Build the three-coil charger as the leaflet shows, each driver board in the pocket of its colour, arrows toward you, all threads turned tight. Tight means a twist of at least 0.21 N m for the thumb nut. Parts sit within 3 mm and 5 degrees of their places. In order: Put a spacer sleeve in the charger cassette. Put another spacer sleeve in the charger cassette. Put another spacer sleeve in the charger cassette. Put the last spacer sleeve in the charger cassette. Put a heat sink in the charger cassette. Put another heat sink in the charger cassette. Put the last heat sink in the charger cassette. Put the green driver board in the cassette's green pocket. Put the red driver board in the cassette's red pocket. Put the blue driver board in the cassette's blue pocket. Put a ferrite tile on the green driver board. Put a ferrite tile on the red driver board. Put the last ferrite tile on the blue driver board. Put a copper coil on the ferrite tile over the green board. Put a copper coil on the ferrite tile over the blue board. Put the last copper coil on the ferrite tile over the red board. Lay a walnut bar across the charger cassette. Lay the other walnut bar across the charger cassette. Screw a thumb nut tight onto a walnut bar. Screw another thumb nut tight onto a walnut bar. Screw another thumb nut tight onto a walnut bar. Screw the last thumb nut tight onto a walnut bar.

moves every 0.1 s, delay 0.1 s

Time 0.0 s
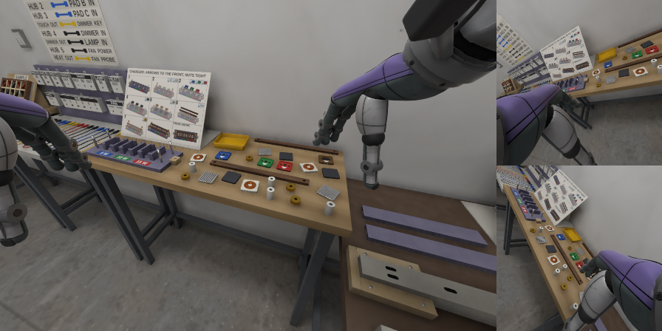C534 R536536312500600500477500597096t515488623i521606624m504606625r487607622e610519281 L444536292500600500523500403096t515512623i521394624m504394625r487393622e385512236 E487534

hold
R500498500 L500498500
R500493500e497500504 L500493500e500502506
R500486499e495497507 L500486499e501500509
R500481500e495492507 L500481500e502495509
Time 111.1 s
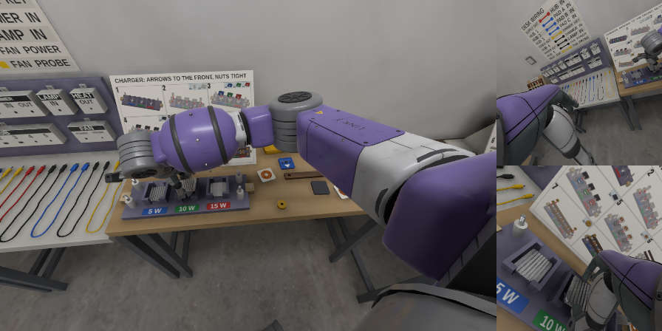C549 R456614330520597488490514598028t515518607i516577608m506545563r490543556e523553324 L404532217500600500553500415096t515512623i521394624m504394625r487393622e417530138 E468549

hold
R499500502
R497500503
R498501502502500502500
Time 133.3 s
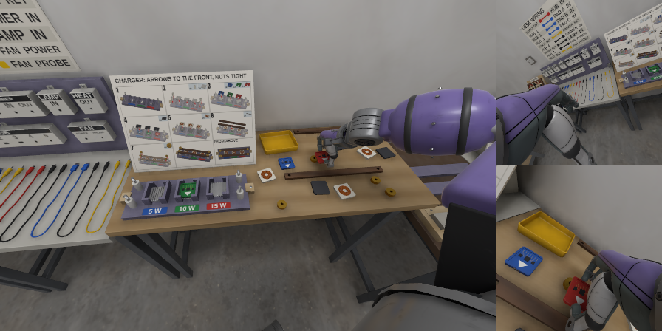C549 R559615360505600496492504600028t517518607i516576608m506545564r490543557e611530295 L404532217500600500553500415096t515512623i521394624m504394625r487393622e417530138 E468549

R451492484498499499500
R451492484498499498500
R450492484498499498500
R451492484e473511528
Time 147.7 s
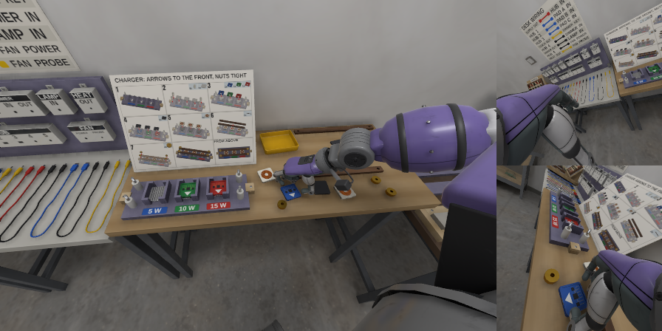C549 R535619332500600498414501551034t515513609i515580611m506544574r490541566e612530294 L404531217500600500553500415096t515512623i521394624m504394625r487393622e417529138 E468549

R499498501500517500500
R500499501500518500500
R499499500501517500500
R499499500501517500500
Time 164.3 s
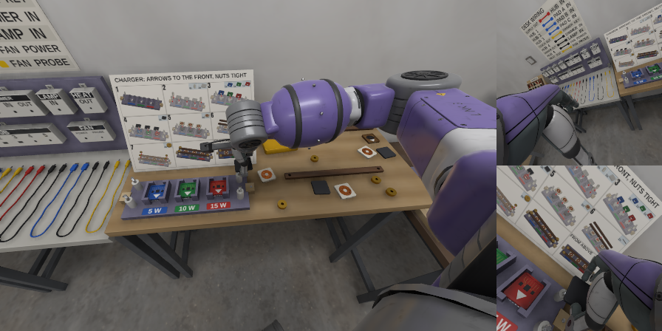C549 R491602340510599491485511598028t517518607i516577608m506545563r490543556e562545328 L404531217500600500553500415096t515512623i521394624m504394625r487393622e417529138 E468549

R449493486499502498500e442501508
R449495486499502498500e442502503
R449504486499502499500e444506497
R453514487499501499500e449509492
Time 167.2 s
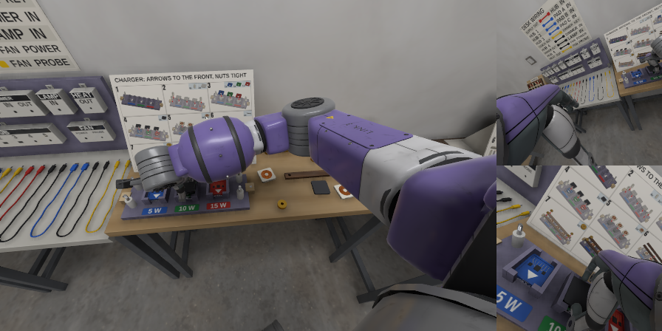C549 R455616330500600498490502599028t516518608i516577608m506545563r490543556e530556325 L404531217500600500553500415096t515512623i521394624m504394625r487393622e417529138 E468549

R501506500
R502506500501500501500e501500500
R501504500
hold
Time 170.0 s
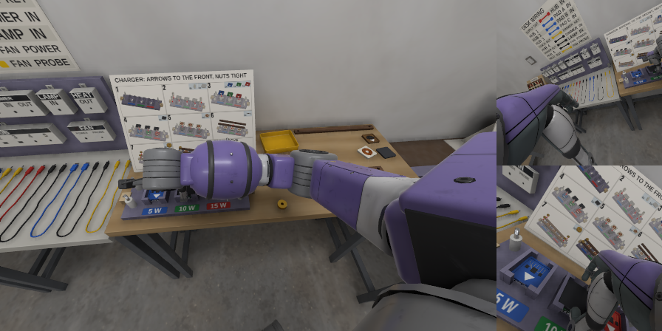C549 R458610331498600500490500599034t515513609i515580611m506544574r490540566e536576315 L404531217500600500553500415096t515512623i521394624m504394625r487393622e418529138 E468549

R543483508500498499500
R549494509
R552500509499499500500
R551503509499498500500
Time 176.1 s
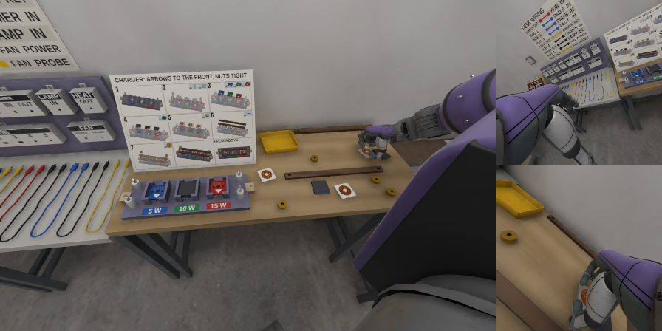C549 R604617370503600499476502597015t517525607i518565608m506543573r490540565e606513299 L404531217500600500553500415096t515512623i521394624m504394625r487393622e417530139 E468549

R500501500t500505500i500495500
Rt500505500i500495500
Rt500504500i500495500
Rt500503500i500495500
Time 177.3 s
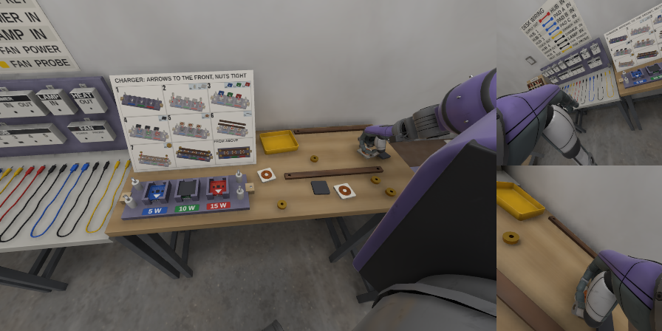C549 R603617369502600498476502597000t517539607i519552609m506543574r490540566e605512300 L404531217500600500553500415096t515512623i521394624m504394625r487393622e417530138 E468549

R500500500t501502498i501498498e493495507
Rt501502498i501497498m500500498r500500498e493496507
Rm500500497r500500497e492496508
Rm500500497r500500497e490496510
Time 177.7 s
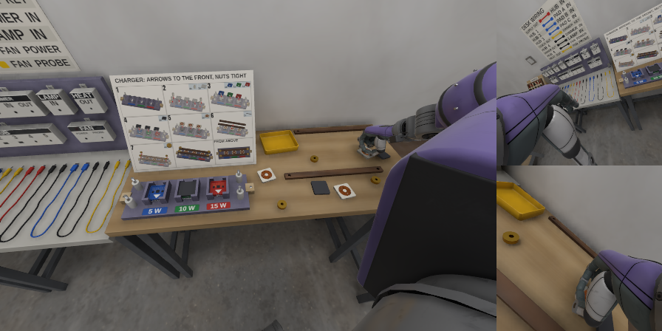C549 R604617369502600498475502597000t518540606i520551608m506544573r490540564e602510303 L404531217500600500553500415096t515512623i521394624m504394625r487393622e417530138 E468549

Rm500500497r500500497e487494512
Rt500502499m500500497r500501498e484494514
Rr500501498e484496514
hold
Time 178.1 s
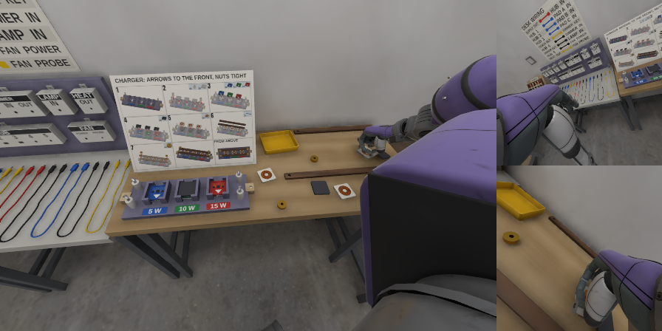C549 R604617369502600498475502597000t518540606i520551608m506544569r490541561e595508309 L404532217500600500553500415096t515512623i521394624m504394625r487393622e417530138 E468549

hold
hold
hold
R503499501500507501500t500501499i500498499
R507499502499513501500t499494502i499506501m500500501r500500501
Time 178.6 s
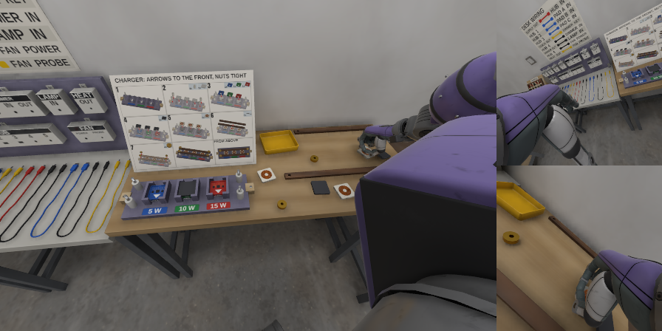C549 R604617369502600498477502597000t518540606i520551608m506544569r490541560e595508309 L404531217500600500553500415096t515512623i521394624m504394625r487393622e417530138 E468549

R508499502499515502500t498483504i497519503m500500502r500499504e501499499
R508499502499515502500t498477504i496527503m500500502r500499505
R508499502499515501500t499481502i497522501m500500502
R508499503499516502500t499488501m500500504r500500502
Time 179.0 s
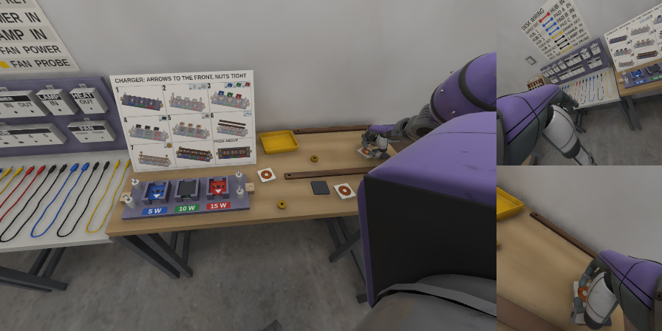C549 R607617370499600497499503600023t516521610i516573611m506544571r490540565e597508307 L404532217500600500553500415096t515512623i521394624m504394625r487393622e417530138 E468549

R509499502498515502500t500495499
R509499503498515501500
R508499503499515501500t500500499
R507499503499515501500
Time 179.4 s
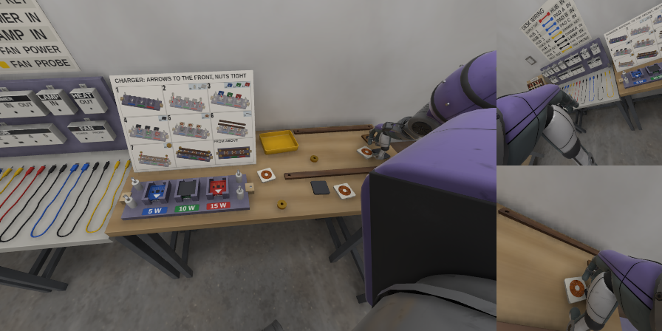C549 R610616371495600495523506597034t515513609i515580610m506544574r490540566e593507310 L404532217500600500553500415096t515512623i521394624m504394625r487393622e417530138 E468549

R508499503498515502500
R508499503498514502500
R509499502498515501500
R508499502498515501500
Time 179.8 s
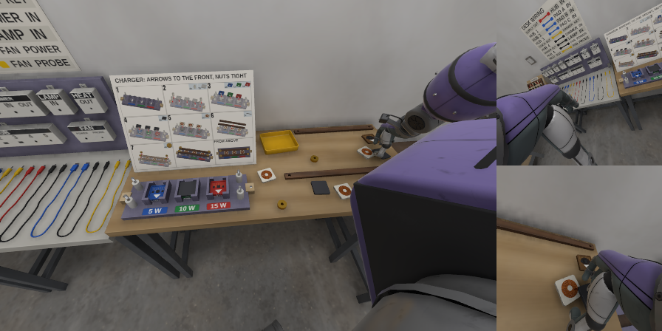C549 R614616372491599494544509589034t515513609i515581610m506544574r490540566e590507313 L404532217500600500553500415096t515512623i521394624m504394625r487393622e417530138 E468549

R507499503498515501500
R508500502498515501500
R509500502498515501500
R508500503497514501500
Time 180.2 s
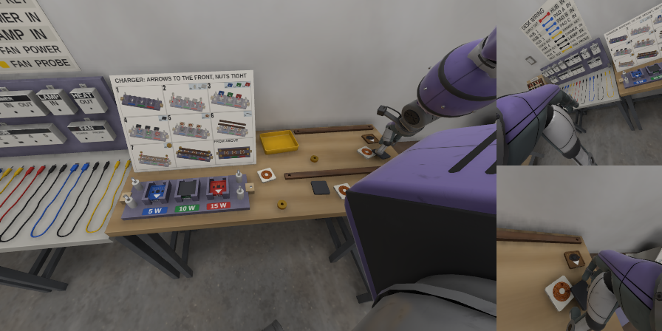C549 R617616373488599493563513576034t515513609i515581610m506544574r490540566e588508314 L404532217500600500553500415096t515512623i521394624m504394625r487393622e417530138 E468549

R508500503497514501500
R508500502497515501500
R508501502497515501500
R508502502497515501500
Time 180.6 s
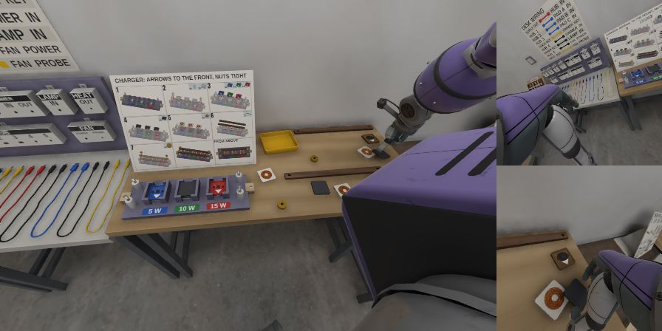C549 R621616374484598492579518559034t515513609i515581610m506544574r490540566e588511315 L404532217500600500553500415096t515512623i521394624m504394625r487393622e417530138 E468549

R507503502497515501500e496512507
R506504501497514501500
R503503501498508501500
hold
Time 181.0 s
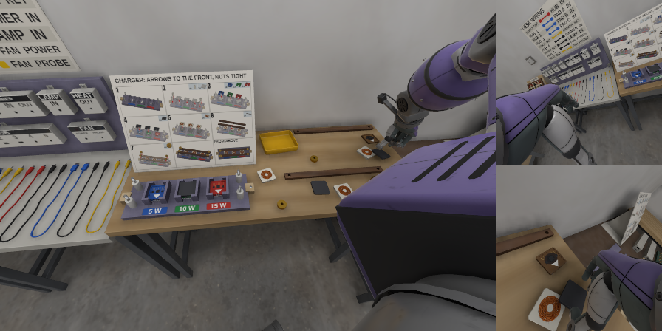C549 R623617375481598491589521541034t515513609i515581610m506544574r490540566e587516317 L404532217500600500553500415096t515512623i521394624m504394625r487393622e417530138 E468549

hold
hold
R500508501500499499500
R499515502500498499500
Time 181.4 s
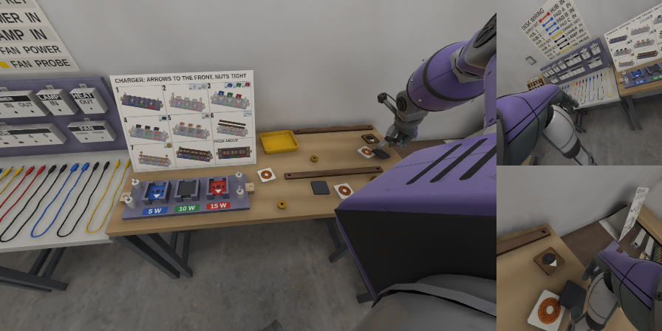C549 R623618375481598491589521541034t515513609i515581610m506544574r490540566e587517318 L404532217500600500553500415096t515512623i521394624m504394625r487393622e417530138 E468549

R499516501500498500500
R500512501t501503497i501497497
R500509500t501505497i501495497
R500505500t501505498i501495498
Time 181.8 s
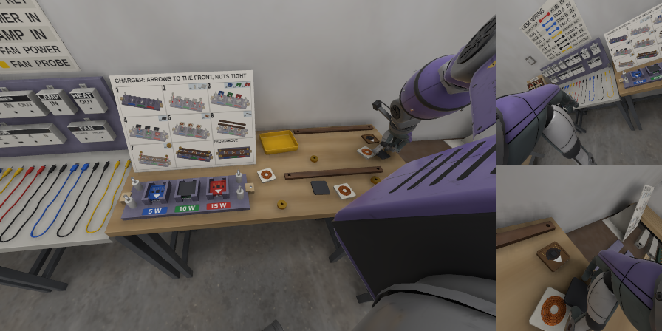C549 R623624376481598491588521542029t516516607i516578608m506544574r490540566e587522318 L404532217500600500553500415096t515512623i521394624m504394625r487393622e417530138 E468549

R500502500t500505499i500495500
Rt500502500i500498500
Rt501507498i501494498m500500498r500500498
R500502499t501511497i502490496m500500497r500500497
Rt501512497i502488496m500500497r500500497
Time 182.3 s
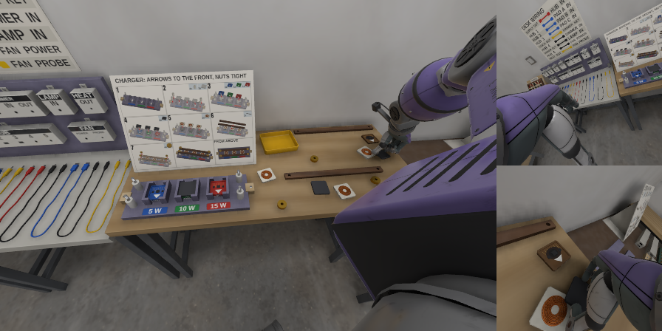C549 R623625376481598491588521542028t517518607i516577608m506544573r490540564e587522318 L404532217500600500553500415096t515512623i521394624m504394625r487393622e417530138 E468549

Rt500512497m500500497r500500497
Rm500500497r500500497
Rm500500497r500500497
R500500500
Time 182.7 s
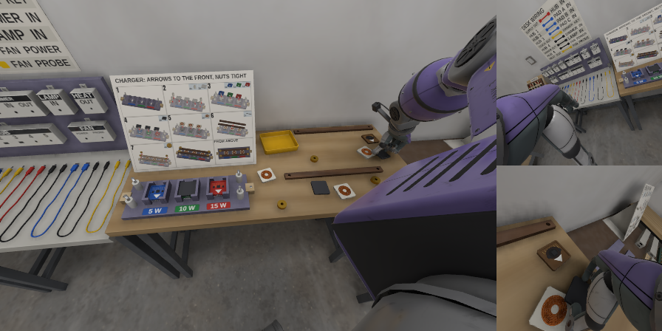C549 R623624376481598491588521542028t517518607i516577608m506544569r490540560e587522318 L404532217500600500553500415096t515512623i521394624m504394625r487393622e417530138 E468549

R500492500m500500497r500501497
R497483500500499500500
R484479498501496500500m500500497r500501498
R469481495501493499500
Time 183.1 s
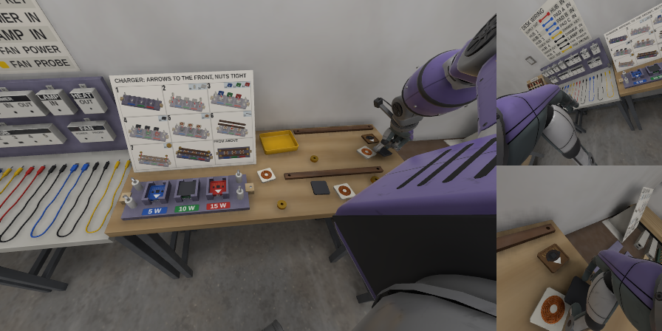C549 R620619375481598491587521545027t517518607i516577608m506544565r490541557e586515318 L404532217500600500553500415096t515512623i521394624m504394625r487393622e417530138 E468549

R457486494500490498500m500501498r500501499e464466510
R450491493500488499500e456472513
R449494492500488499500e453479512
R451495492500489499500
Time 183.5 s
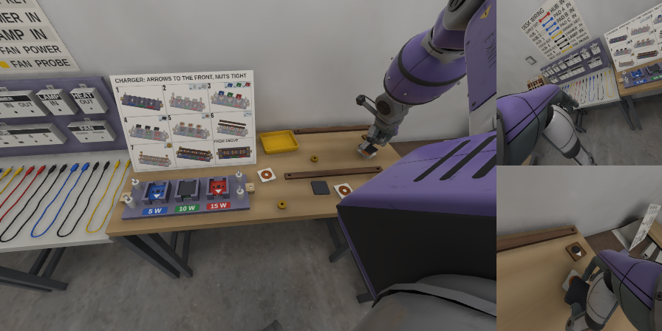C549 R599614372485598489579518559028t517518607i516577608m506545564r490542557e567502323 L404532217500600500553500415096t515512623i521394624m504394625r487393622e417530138 E468549

R465498493500492499500
R478499496500495500500
R485499498499496500500e491496500
R485499498499496500500e497494498
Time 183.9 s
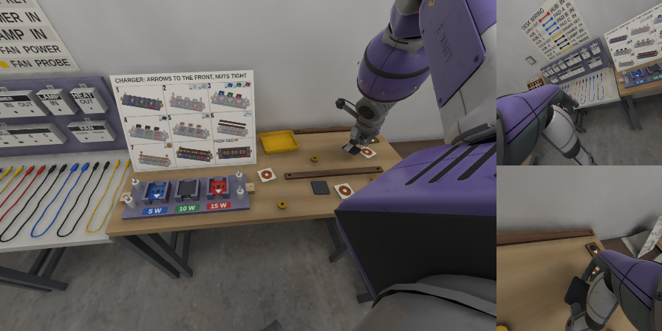C549 R588613370487598488573518566028t517518607i516577608m506545564r490542557e555499324 L404532217500600500553500415096t515512623i521394624m504394625r487393622e417530138 E468549

R485499497500497500500e502494497
R485498498500497500500e503494497
R481498497500496500500e505493496
R468498494500493499500e516489492
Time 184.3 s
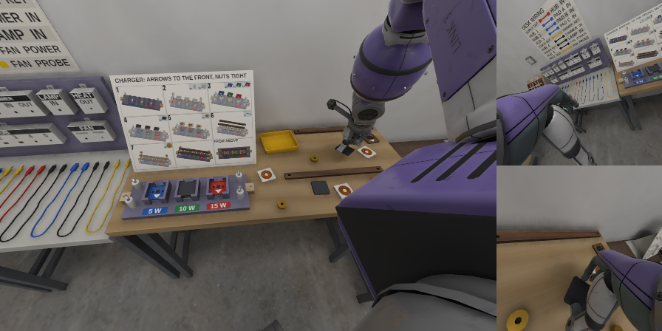C549 R581613368488598487569518570028t517518607i516577608m506545564r490542557e556496323 L404532217500600500553500415096t515512623i521394624m504394625r487393622e417530138 E468549

R454497491501489499500e525489489
R448495490501487499500e524492490
R449496488500487499500e518498494
R448495487500487499500e514505498
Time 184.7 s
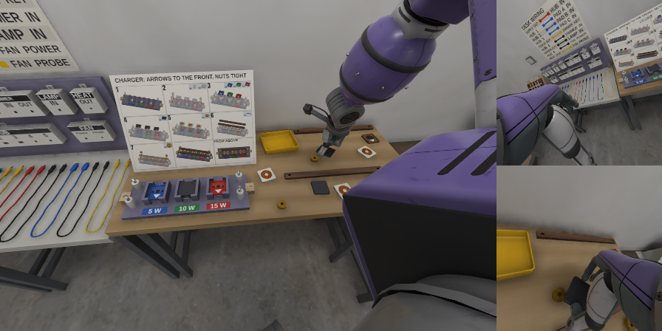C549 R559611364493599486556516582028t517518607i516577608m506545564r490542557e565493319 L404531217500600500553500415096t515512623i521394624m504394625r487393622e417530138 E468549

R450496486500488499500e510509501
R449496484500488499500e508512503
R449496483500488498500e504515506
R450496483500488498500e499516508
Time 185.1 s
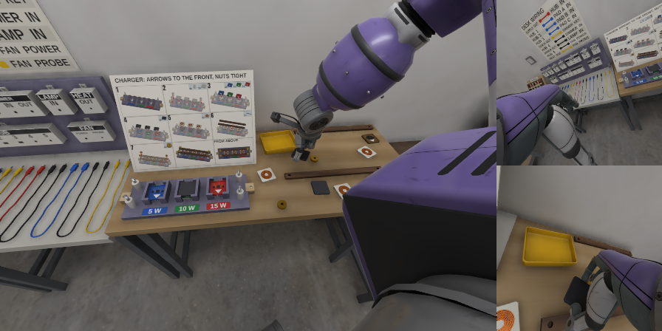C549 R537609357499599486540514591028t517518607i516577608m506545564r490542557e568498321 L404531217500600500553500415096t515512623i521394624m504394625r487393622e417530138 E468549

R451496483499488499500e494516509
R450496481499488499500t499511496m500500499r500501499e489517510
R450496480500488499500e484519511
R452496479500488499500e482517510
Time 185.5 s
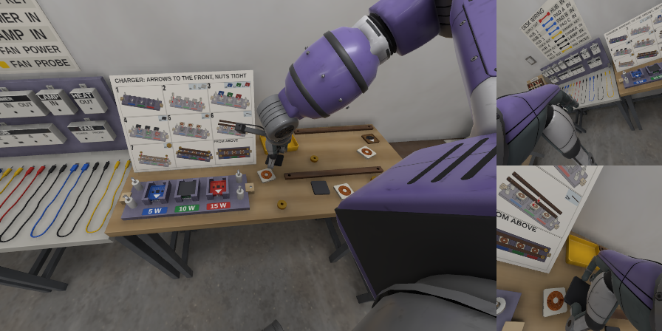C549 R515607349504599486524513596028t517518607i516577608m506545563r490543556e563505325 L404532217500600500553500415096t515512623i521394624m504394625r487393622e417530138 E468549

R451495479500487499500e478519510
R452496478499488499500e477522510
R451497479499488499500e469516509
R452501479499488498500e464516506
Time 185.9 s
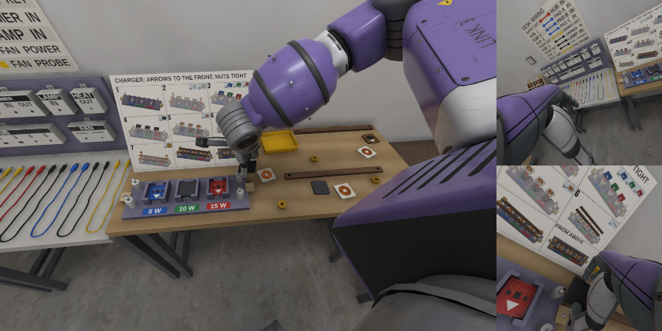C549 R494605339509599486505513599028t517519607i516577608m506545563r490543556e551513329 L404531217500600500553500415096t515512623i521394624m504394625r487393622e417530138 E468549

R454504480500488499500e464519504
R464513485500491499500e476531504
R478520490499494499500e488543503
R490513496e500527502
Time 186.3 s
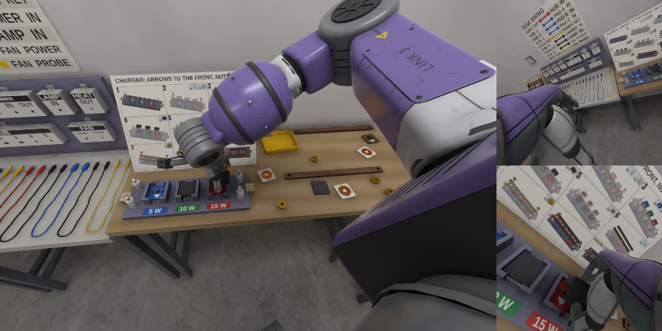C549 R479611332514598487492514599028t517519607i516577608m506545563r490543556e540527331 L404532217500600500553500415096t515512623i521394624m504394625r487393622e417530138 E468549

R498504499500499501500e501509500
Re502501500
hold
hold
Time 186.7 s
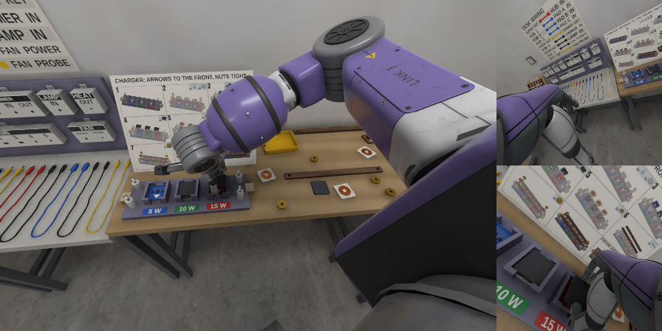C549 R478612332514598487491514599028t517519607i516577608m506545563r490543556e540529331 L404532217500600500553500415096t515512623i521394624m504394625r487393622e417530138 E468549

R500501500500500502500
R500502499500500503500
R500503499
R500504500
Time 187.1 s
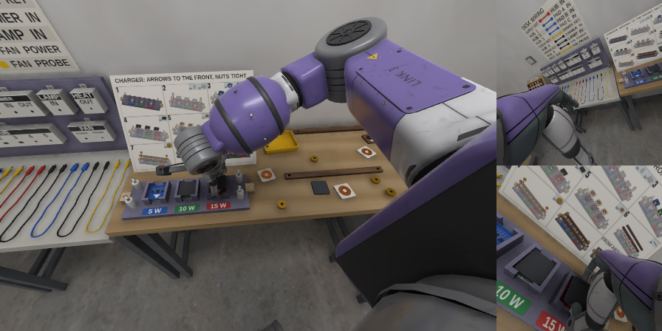C549 R478613332511599487490514599028t517519607i516577608m506545563r490543556e541530331 L404532217500600500553500415096t515512623i521394624m504394625r487393622e417530138 E468549

R500504500
R500504500
R500502501
R499501502
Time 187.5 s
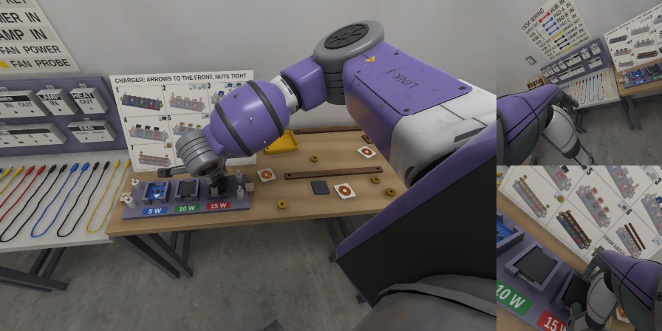C549 R478614332511599487490514599028t517519607i516577608m506545563r490543556e541530331 L404532217500600500553500415096t515512623i521394624m504394625r487393622e417530138 E468549

R498500502
R497500502501500501500
R498501501504500504500
R500502500507500508500
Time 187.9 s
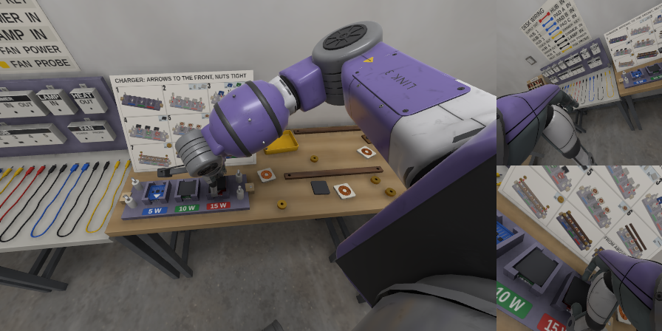C549 R477615333509599490490511599028t516519607i516577608m506545563r490543556e541531331 L404532217500600500553500415096t515512623i521394624m504394625r487393622e417530138 E468549

R501503500508500509500
R501503500507500508500
R501505500504500506500
R501506500
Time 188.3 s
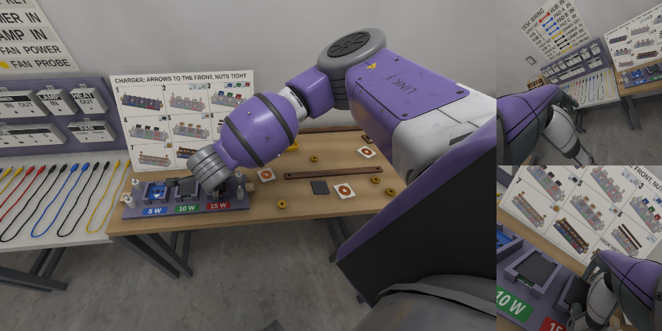C549 R477616332497600499489501599028t516518607i516577608m506545563r490543556e544534331 L404532217500600500553500415096t515512623i521394624m504394625r487393622e417530138 E468549

R501506500501500501500
R501505500
hold
hold
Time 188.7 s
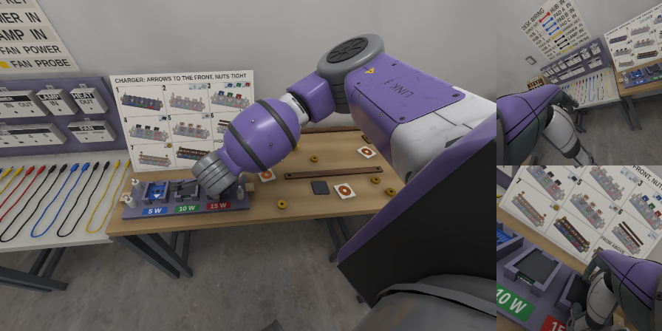C549 R477618332496600500489499599028t516519607i516578608m506545563r490543556e544535331 L404532217500600500553500415096t515512623i521394624m504394625r487393622e417530138 E468549

Rt499508498i501491498
Rt500502499i500497499
Rt500499500i500501500
Ri500502500
Rt500498501i500503502
Rt499497503i499503504
